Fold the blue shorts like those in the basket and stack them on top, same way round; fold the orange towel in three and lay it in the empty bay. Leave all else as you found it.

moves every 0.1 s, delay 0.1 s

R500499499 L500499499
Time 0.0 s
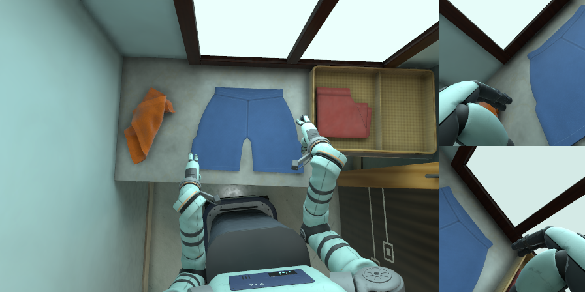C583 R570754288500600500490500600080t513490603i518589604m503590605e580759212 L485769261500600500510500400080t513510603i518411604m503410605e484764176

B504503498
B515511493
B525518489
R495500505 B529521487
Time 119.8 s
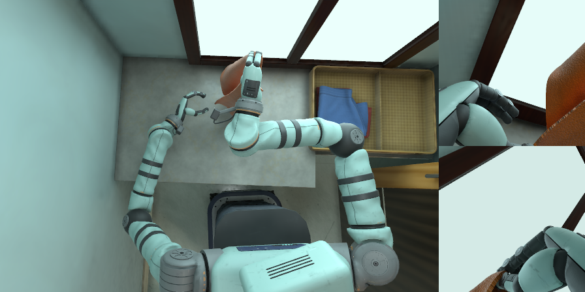C583 R525687327517550585510413549000t513532605i518541605m504538605e587707277 L493780323593533517518500402037t513485604i517435605m504435605e440766220

L509500504
hold
L501498499500500500500
L501498499
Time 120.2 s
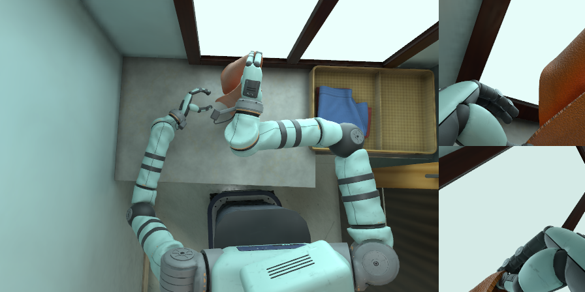C583 R525686327517550585510413549000t513532605i518541605m504538605e587707277 L495780324593534513514500401037t513485604i517435605m504435605e441766223

hold
hold
hold
hold
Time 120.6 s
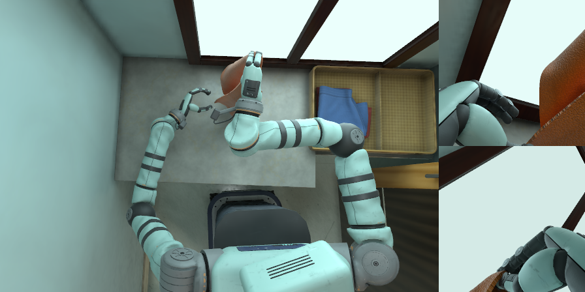C583 R525686327517550585510413549000t513532605i518541605m504538605e587707277 L495780324593534513514500401037t513485604i517435605m504435605e441766223

hold
hold
hold
hold
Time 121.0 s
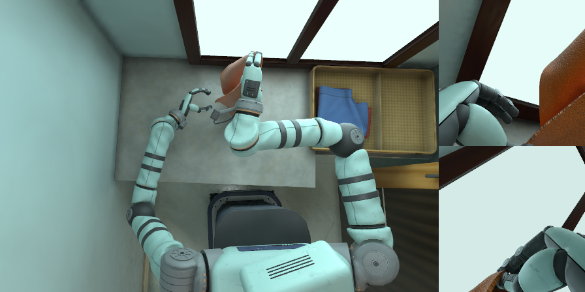C583 R525686327517550585510413549000t513532605i518541605m504538605e587707277 L495780324593534514514500401037t513485604i517435605m504435605e441766223

hold
L504500499
L508501500
L512503500500500501500
L515504500
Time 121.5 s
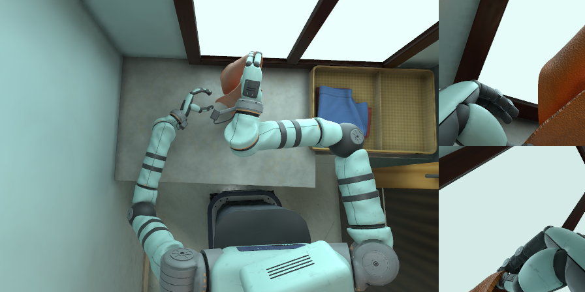C583 R525686327517550585510413549000t513532605i518541605m504538605e587707277 L497781324593534514514500401037t513485604i517435605m504435605e443767224

L517505501
L516504501
L513503500
L510502499499500500500
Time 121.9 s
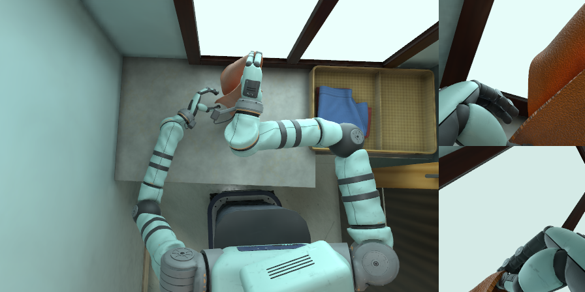C583 R525686327517550585510413549000t513532605i518541605m504538605e587707277 L504784325593534513514500401037t513485604i517435605m504435605e446768225

hold
hold
L501498499
hold
Lt500499500i500501500m500501500
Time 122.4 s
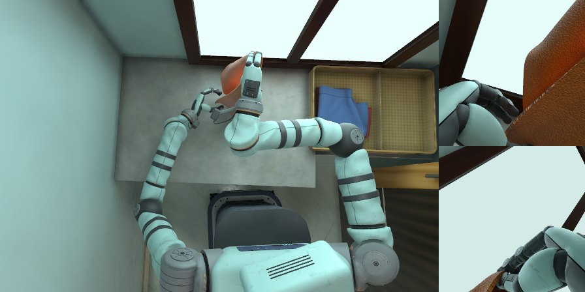C583 R525686327517550585510413549000t513532605i518541605m504538605e587707277 L505785325593534513514499401037t513485604i517435605m504435605e447768225

Lt500495500i500504500m500504500
L501498499501500500500
Li500504500m500504500
Lt500497500i500504500m500504500
Lt500497500m500504500
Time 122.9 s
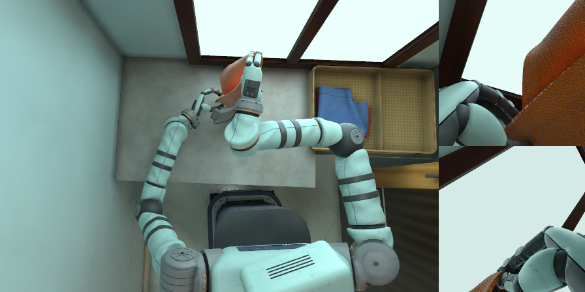C583 R525686327517550585510413549000t513532605i518541605m504538605e587707277 L505785325593534513514500401027t513481604i517440605m504440605e447768225

Li500503500m500504500
Lt500497500i500504500m500504500
Lt500497500m500504500
Lt500497500i500504500m500504500
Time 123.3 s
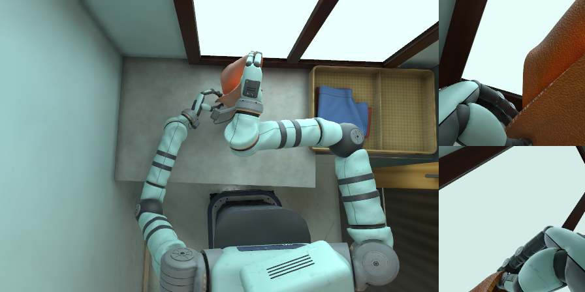C583 R525686327517550585510413549000t513532605i518541605m504538605e587707277 L505785325593534513514500401019t513477604i517445605m504445605e447768225

Lt500497500i500503500m500504500
Lt500497500i500504500m500504500
Lt500497500i500504500m500504500
Lt500496500i500504500m500505500
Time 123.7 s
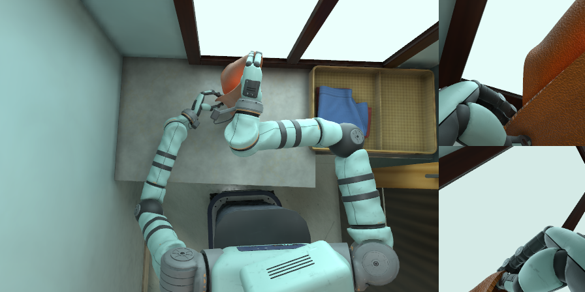C583 R525686327517550585510413549000t513532605i518541605m504538605e587707277 L505785325593534513514500401012t513474604i517448605m504450605e447768225

Lt500496500i500504500m500505500
Lt500496500i500504500m500505500
Lt500496500i500504500m500505500
Lt499496500i500504500m500505500
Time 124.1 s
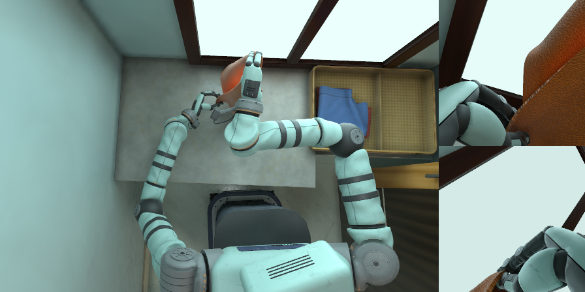C583 R525686327517550585510413549000t513532605i518541605m504538605e587707277 L505785325593534513514500401003t513470604i517453605m504456605e447768225

Lt500496500i500505500m500505500
Lt500494500i500505500m500505500
Lt500493499i500507498
Lt501491497m500504498
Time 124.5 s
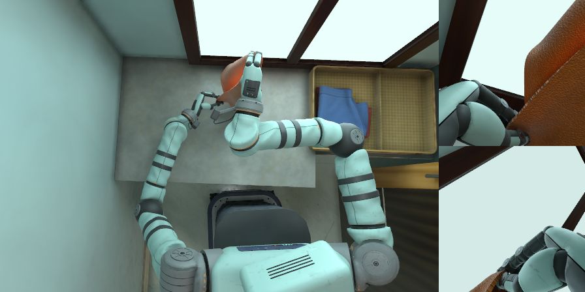C583 R525686327517550585510413549000t513532605i518541605m504538605e587707277 L505785325593534513514500401001t513470606i518456606m504459607e447768225

Lt502476491i498515494m501509495
Lt504464482i497522489m501513492
Lt505460478i496524486m500514491
Li495523487
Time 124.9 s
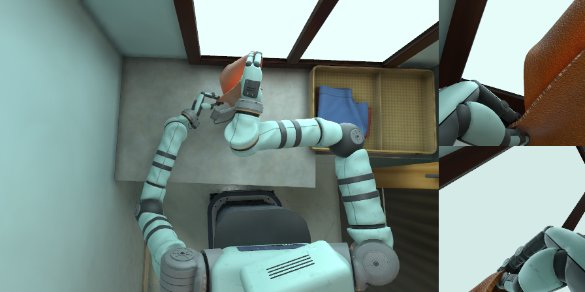C583 R525686327517550585510413549000t513532605i518541605m504538605e587707277 L505785325593534513514500401000t512470606i519459605m505460606e447768225

hold
hold
hold
hold
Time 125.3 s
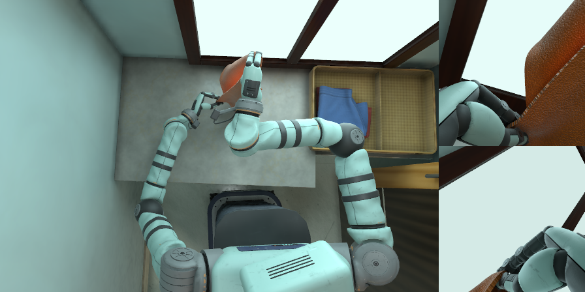C583 R525686327517550585510413549000t513532605i518541605m504538605e587707277 L505785325593534513514500401000t511469605i518458606m504460606e447768225

hold
hold
hold
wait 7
Le509504500
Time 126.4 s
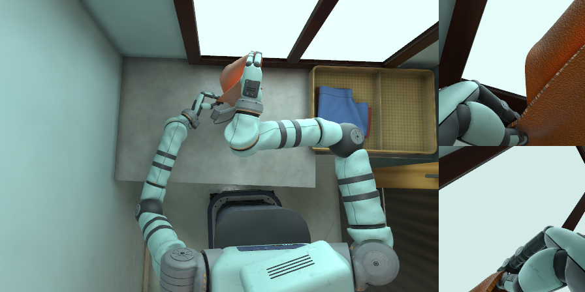C583 R525686327517550585510413549000t513532605i518541605m504538605e587707277 L505785325593534513514500401000t511469605i518458606m504460606e447768225

Le519511497
L501498499e526514496
Le529514497
Le525510498
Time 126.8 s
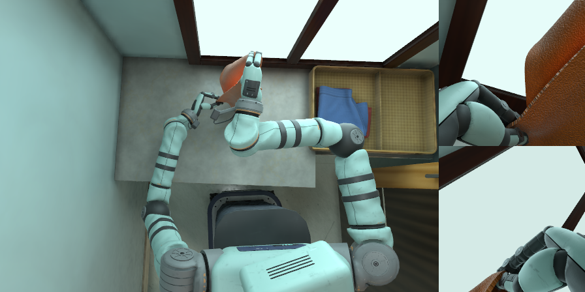C583 R525686327517550585510413549000t513532605i518541605m504538605e587707277 L505784325593534513514500401000t511469605i518458606m504460606e457774223

hold
L501498499
hold
hold
hold
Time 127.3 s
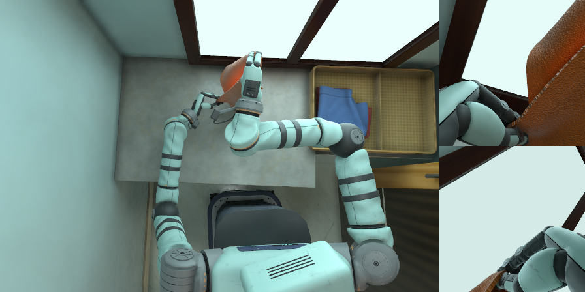C583 R525686327517550585510413549000t513532605i518541605m504538605e587707277 L505785325593534513514500401000t511469605i518458606m504460606e460775223

hold
hold
hold
hold
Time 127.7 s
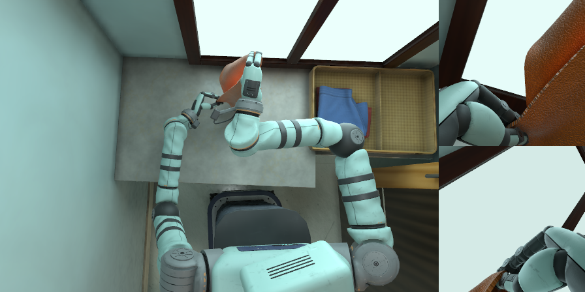C583 R525686327517550585510413549000t513532605i518541605m504538605e587707277 L505785325593534513514500401000t511469605i518458606m504460606e460775223

hold
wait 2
R507499498499500500500 L498496500501500503500
R513501498498500500500 L494493501502499505500
R519503498497499500500e518503502 L490490502502499507500
